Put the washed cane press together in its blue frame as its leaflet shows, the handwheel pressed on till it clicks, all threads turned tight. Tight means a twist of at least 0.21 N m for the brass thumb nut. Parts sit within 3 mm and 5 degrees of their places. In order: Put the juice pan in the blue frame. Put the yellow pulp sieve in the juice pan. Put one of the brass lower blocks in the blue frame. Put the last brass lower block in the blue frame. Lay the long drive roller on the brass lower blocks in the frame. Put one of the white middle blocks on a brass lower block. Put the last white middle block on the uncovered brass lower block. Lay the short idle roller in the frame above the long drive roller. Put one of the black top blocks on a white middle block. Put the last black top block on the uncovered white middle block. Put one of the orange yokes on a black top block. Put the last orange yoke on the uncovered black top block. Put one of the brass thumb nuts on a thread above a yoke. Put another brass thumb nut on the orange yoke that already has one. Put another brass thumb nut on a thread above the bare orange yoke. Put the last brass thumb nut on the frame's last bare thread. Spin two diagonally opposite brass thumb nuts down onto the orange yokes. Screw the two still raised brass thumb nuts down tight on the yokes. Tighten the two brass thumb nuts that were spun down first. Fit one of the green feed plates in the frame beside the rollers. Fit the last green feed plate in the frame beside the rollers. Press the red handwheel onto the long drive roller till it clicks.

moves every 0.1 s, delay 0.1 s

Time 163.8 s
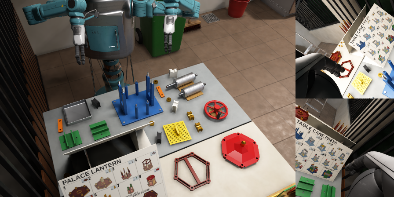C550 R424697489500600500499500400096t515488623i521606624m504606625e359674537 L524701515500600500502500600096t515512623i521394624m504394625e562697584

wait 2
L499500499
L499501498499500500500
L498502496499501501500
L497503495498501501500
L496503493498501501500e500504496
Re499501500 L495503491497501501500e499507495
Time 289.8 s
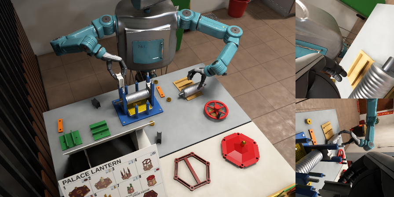C550 R462736491524579443592500539020t515528624i521562625m504563625e377727543 L571783523470594484548500412073t515497624i521409625m504409626e626731569

R501511501
R500512500t502520494
R500513500
R500512500
R500512501
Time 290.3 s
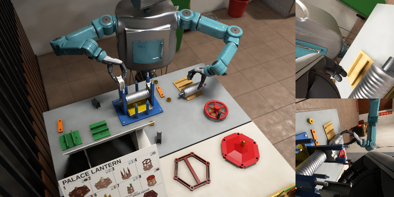C550 R462742492525579443592499539020t515527624i521562625m504563625e375729545 L571783523470594484548500412073t515497624i521409625m504409626e626731569

R500511500
R500512500
R500514500
R500518500
R500527501
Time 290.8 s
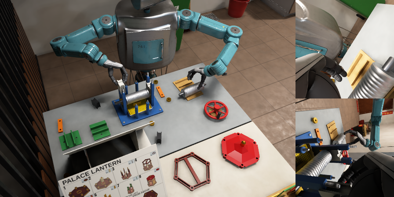C550 R462749492525579443592499539020t515527624i521562625m504563625e374731547 L571783523470594484548500412073t515497624i521409625m504409626e626731569

R499535500e496506508
R499537500e497507508
R500534500e498507506
R500527501
R500519500
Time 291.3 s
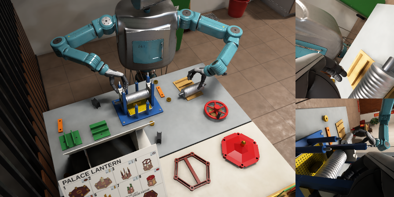C550 R462766492525579444592499539020t515527624i521562625m504563625e373735550 L571783523470594484548500412073t515497624i521409625m504409626e626731569

R500509500
hold
hold
hold
R500501500t501510498i500494498m500496499 L499509500
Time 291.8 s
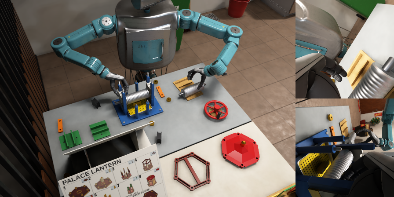C550 R462771492525578443592499539020t515527624i521562625m504563625e373736551 L571783523470594484548500412073t515497624i521409625m504409626e626731569

Rt501500500i500499500m500499500 L499519499
Rt500499500i500501500m500501500 L499525499
R499500501t500499500i500502500m500502500 L500526500
R497493506t500499500i500502500m500503500 L500522500
R494483512t500501500i500500499m500500499 L500516500t500496500i500503500m500503500
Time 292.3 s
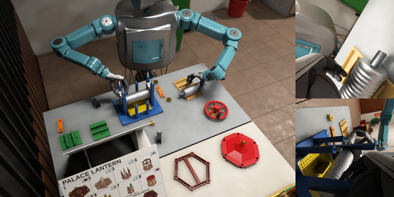C550 R462771492525579444592499539024t514525624i521564626m504565626e373736551 L570794523470594484548500412073t515497624i521409625m504409626e625734569

R491472518502499501500t500495500i500506500m500506500 L500508500t500494500i500505500m500505500
R486469519505497504500t501492500i500511500m500510500
R470475514510493508500t501493500 L500500500t500495500i500505500m500505500
R455486509515489511500 Lt500495500i500505500m500505500
R446502501518488512500t500499500 Lt500495500i500505500m500505500
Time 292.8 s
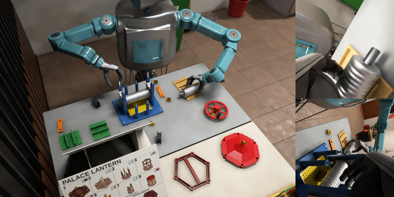C550 R452758501522586453589502545041t515519624i521574625m504574626e370730555 L570797523470594484548500412061t515491624i521415625m504415626e624736568

R445517495520487513500 Lt500495500i500505500m500505500
R449529492520487513500 Lt500496500i500505500m500505500
R455535491518488513500 Lt500501500i500505500m500501500
R466536492515490512500e514510478 Lt501493500m500503499
R477535494513492510500e514509480 Lt502475496i500515498m500509498
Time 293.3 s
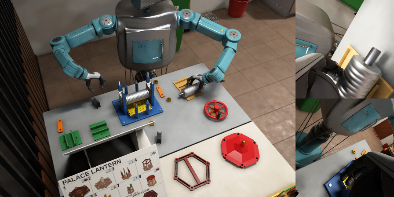C550 R425770499509599487576502565042t515518624i521575625m504575626e373732549 L570797523470594484548500412053t515488624i521421626m504419626e625736568

R488530496509494508500 Lt504458488i499525494m500515496
R495523498506496505500 Lt504455485i499529492m500517496
R498513500 Lt504455484i499532491m500519495
R500505500
R500501500500500501500 Lm501519495
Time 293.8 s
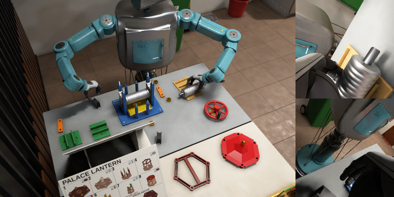C550 R420782498500600500571500571042t515518624i521575625m504575626e378737542 L570797523470594484548500412048t515484624i521422625m504420625e624736568

Lt504455483
L500498500
L500490500
L500480500
L499465500e503485501
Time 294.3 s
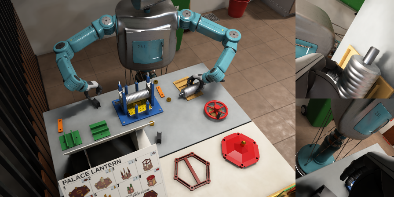C550 R420782498499600500571500571042t515518624i521575625m504575626e378737542 L571795523470594484548500412048t516484625i521422625m504420625e625736568

L497452500500501500500
L493447498
L488448496
L482451494500501501500
L477453493e491484482
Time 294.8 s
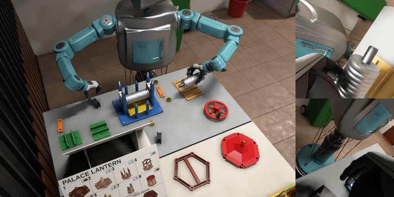C550 R420782498499600500571500571042t515518624i521575625m504575626e378737542 L567772522470594484547500412048t517484625i521422625m504420625e625728567

L472456492500501500500e488483479
L469459491500501500500e484484475
L465462489e480485473
L463466488500501501500e477485472
L461468488e474485472
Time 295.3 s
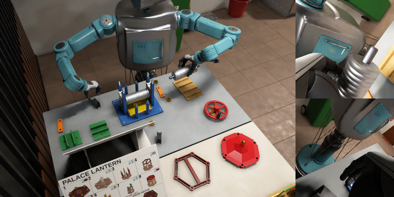C550 R420782498499600500571500571042t515518624i521575625m504575626e378737542 L551751517470594485545500411048t517484625i521422625m504420625e617721555

L459471488500501500500e471484473
L457474487t501455483e467484473
L456477486499501500500e465486475
L456480486499501501500e464488477
L455482486e460487478
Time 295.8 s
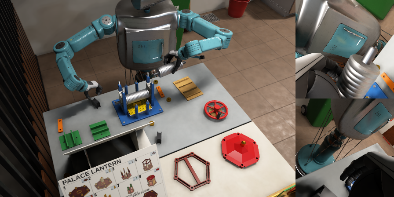C550 R420782498499600500571500571042t515518624i521575625m504575626e379736542 L528739509470594485543500410048t516484625i521422625m504420625e601713540

L454485486500501501500e458489481
L453488486e455489483
L452494485499501500500e452490486
L453498485499501500500e450494488
L454505486e451498491
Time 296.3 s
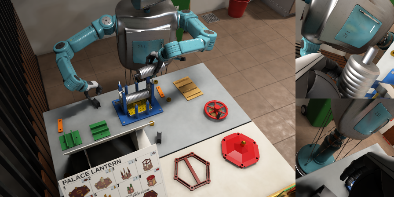C550 R420782498499600500571500571042t515518624i521575625m504575626e378737542 L503734501469594486542500409048t516484624i521422625m504420625e577708530

L457512487e453504493
L467520489499501501500e464509496
L478525493e477512497
L489524496e491512498
L497518499e500509498
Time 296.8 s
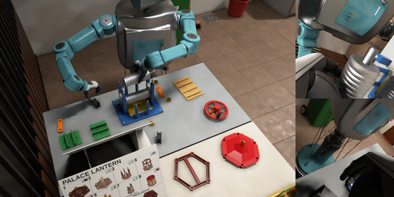C550 R420782498499600500571500571042t515518624i521575625m504575626e378737542 L485745496468594487540501408048t515484624i521422625m504420625e555711526

L500509500e502505499
L501500501e501500499
L501497501500500500500e500499500
Le500498500
hold
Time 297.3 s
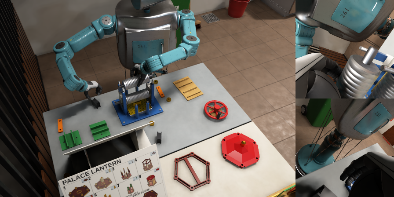C550 R420782498499600500571500571042t515518624i521575625m504575626e379737542 L484749495468594486540500408048t515484624i521422625m504420625e555714526

hold
L500496501
hold
hold
L500496502
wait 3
L502499500498500503500
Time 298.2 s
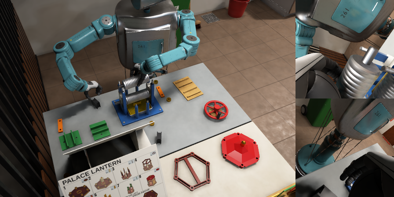C550 R420782498499600500571500571042t515518624i521575625m504575626e379737542 L484749496468594486540500408048t515484624i521422625m504420625e555714526

L502502500497500506500
L502506501498500505500
L501509501
L500515501
L500521501e503511499
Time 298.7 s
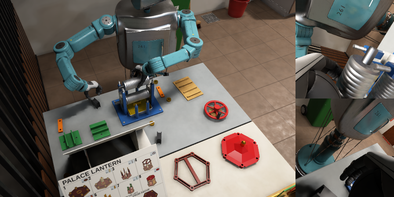C550 R420782498499600500571500571042t515518624i521575625m504575626e379737542 L484753495463592484540500409048t515484624i521422625m504420625e560717526

L501524501e503511499
L501522501e503511500
L501516501e502509500
L501510501e501506500
L501503500e500502500
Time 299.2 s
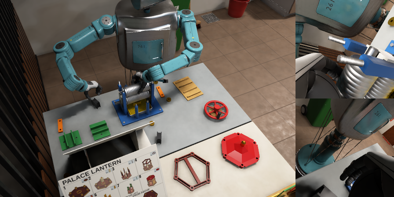C550 R420782498499600500571500571042t515518624i521575625m504575626e378737542 L484766496463592484540500408048t515484624i521422625m504420625e561724526

hold
hold
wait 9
L501497500
hold
hold
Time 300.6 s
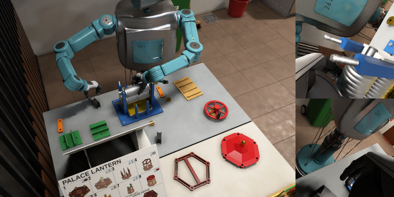C550 R420782498499600500571500571042t515518624i521575625m504575626e379736542 L485766495463592484540500408048t515484624i521422625m504420625e561724526

hold
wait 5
R500509501 L500500500t500471493i500519496m500511498
R500519501500501500500 Lt500495500i500503500m500502500
R500525501 Lt500501500i500499500m500499500
R500525500 Lt500501500i500498500m500499500
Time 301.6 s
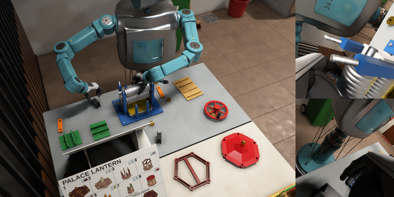C550 R420787499499600500571500570042t515518624i521575625m504575626e379738542 L485766495463591484540500409050t515486625i521421626m504420626e561725526

R501522500 Lt500501500i500498500m500498500
R500516500t500503500i500497500m500497500 L500499500t500502500i500498500m500498500
R500509500t500505500i500495500m500494500 L500491501t500508499i500493499m500493499
Rt500505500i500495500 L499481500500499500500t500497500i500502500m500503500
Rt500505500i500495500m500494500 L501470497499494501500t500495500i500505500m500505500
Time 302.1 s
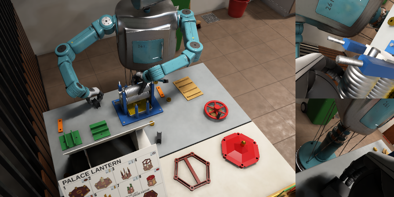C550 R420796498499600500571500570034t515522624i521571625m504571626e380741543 L484762495463591483541500409061t515491624i521415625m504414625e561723526

Rt500504500i500495500m500494500 L505464491498487501500t500494500i500505500m500509500
Rt500504500i500495500m500494500 L515467477497481502500t500496500i500505500e521481503
Rt500504500i500495500m500494500 L523478463497479503500t500496500i500504500m500504500e519486503
Rt500504500i500495500m500494500 L528496454497478503500t500493499i500505499m500502499e517496503
R500500500t500499500i500495500m500499499 L528510452497477503500t500499500i500502500m500502500
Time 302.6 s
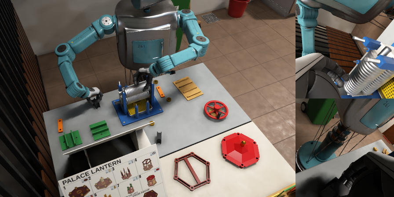C550 R420796498499600500571500570023t515526625i521564626m504563626e379741543 L493749480468589468568498427043t515482624i521424625m504424625e569716527

Rt500503499i500498499m500498499 L527520453496476502500t500497500i500503500m500502500
Rt501512497i500494498m500496498 L526526454496477502500t500501500i500499500m500500501
Rt501521494i499490496m500493497 L525531456496477502500
Rt502522493i499488496m501493497 L525534458496477503500t500501500i500499500m500499500e508516501
Ri499487496m501492497 L522536462496477503500
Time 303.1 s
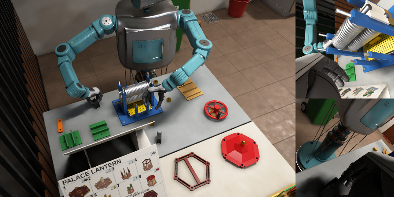C550 R420796499499600500571500570020t516528624i521563625m504562625e379741543 L506761458480586453591498458041t515481624i521425625m504425626e573722527

L519537466496479502500
Rt501520494 L514536474496482501500
L510533482497485501500
L505527490498489501500
L501521495498494501500
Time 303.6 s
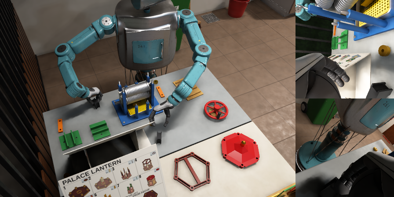C550 R420796499499600500571500570020t516528624i521563625m504563625e379741543 L515779443495583444600500490042t515482624i521425625m504424625e574731528

L499512499499497500500
hold
L500500500
hold
R500498500
R500491500
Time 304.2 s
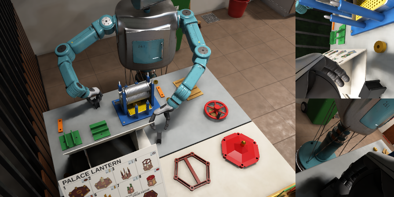C550 R420796499499600500571500570020t516528624i521563625m504563625e379741543 L516784443497582443600500495042t515482624i521425625m504424625e574734528

R500482500
R503471499500502500500
R507463498500504500500
R514456496500506500500e501485494
R521451495500507500500
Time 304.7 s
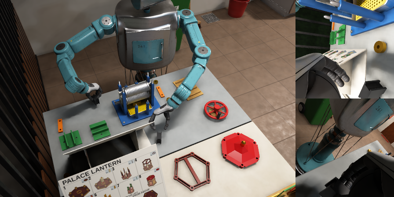C550 R421784498499600500573501568020t516528624i521563625m504563625e379738542 L515784443497582443600500495042t515482624i521425625m504424625e574734528

R527449493500507500500
R530451492500508499500
R532452491501508499500
R533453491501508500500
R536455490500508500500e521482478
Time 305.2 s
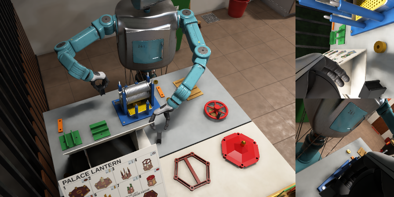C550 R435758495500600500582500557020t516528624i521563625m504563625e384731535 L515784443497582443600500495042t515482624i521425625m504424625e574734528

R537457490500508500500e522480480
R537460490500508499500
R536465491500507499500
R534474491499506500500
R530485492499505500500
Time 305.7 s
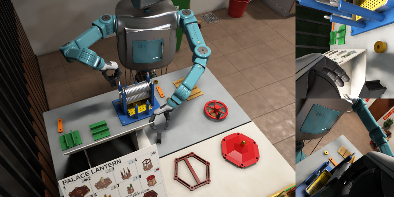C550 R456735489499600501590500544020t516528624i521563625m504563625e399720522 L515784443497582443600500495042t515482624i521425625m504424625e574734528

R519500495500504500500
R509510497
R502510499500501499500
hold
hold
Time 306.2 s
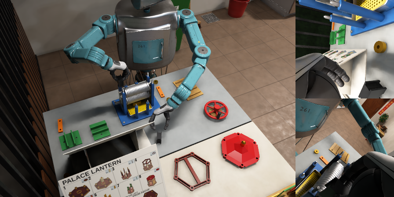C550 R464735487499600501592500540020t516528624i521563625m504563625e402721520 L515784443497582443600500495042t515482624i521425625m504424625e574734528

hold
R500501500500499500500
R501503501500497499500
R501504501500496499500
R501505501
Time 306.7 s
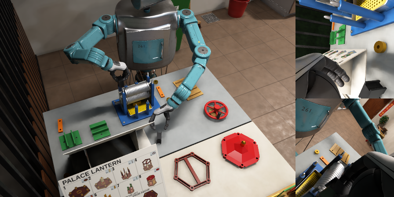C550 R464737487501600500590499543020t516528624i521563625m504563625e402722520 L515784443497582443600500495042t515482624i521425625m504424625e574734528

R500505501
R500506500
R500506500
R500506500
R500505500
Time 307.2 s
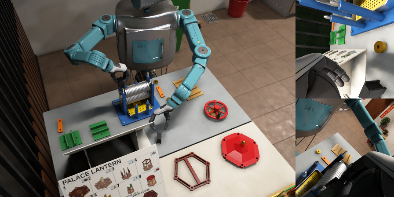C550 R464740488501600501590499543020t516528624i521563625m504563625e402723520 L515784443497582443600500495042t515482624i521425625m504424625e574734528

R500505500
R500505500
R500506500
R500506500
R500505500
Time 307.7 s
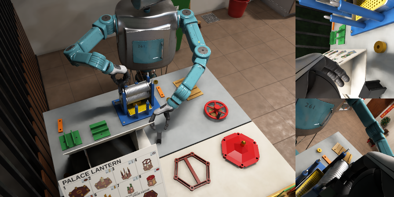C550 R464743487501600500590499543020t516528624i521563625m504563625e401725521 L515784443497582443600500495042t515482624i521425625m504424625e574734528

R500505500
R500505500
R500505500e498500501
R500506500e498499501
R500506500
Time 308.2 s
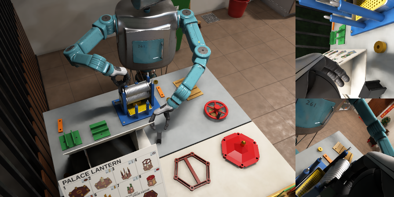C550 R464745487501600500590499543020t516528624i521563625m504563625e400726521 L515784443497582443600500495042t515482624i521425625m504424625e574734528

R500505500
R500504500
hold
hold
hold
R500505500
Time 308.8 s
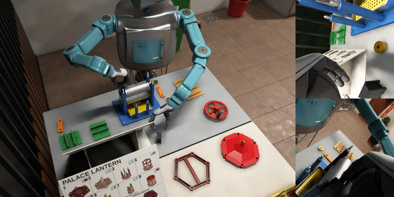C550 R464748487501600500590499543020t516528624i521563625m504563625e400726521 L515784443497582443600500495042t515482624i521425625m504424625e574734528

R500510500
R500515500
R500516500
R500514500
R500510500
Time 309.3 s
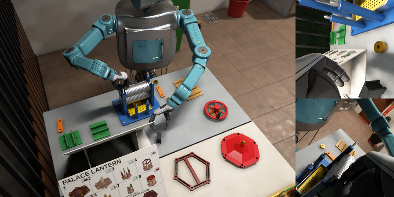C550 R464754487501600501590499543020t516528624i521563625m504563625e399729522 L515784443497582443600500495042t515482624i521425625m504424625e574734528

hold
R500501500
hold
hold
Rt501510498i500493498m500496499 L500510500
Rt500499500i500499500m500499500 L500519500
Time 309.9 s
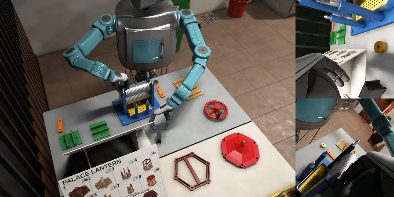C550 R464756487501600500590499543020t516528624i521563625m504563625e399731523 L516785443497582443600500495042t515482624i521425625m504424625e573735528

R500501500i500501500m500501500 L499525500
R500499500t500499500i500502500m500502500 L500525500
R500489500t500499500i500503500m500503500 L500521500e495510501
R500478500500501500500t500501500i500500499m500500499 L500516500t500497500i500502500m500503500e496506501
R498473500500509500500t500495500i500506500m500507500 L500509501t500495500i500504500m500505500
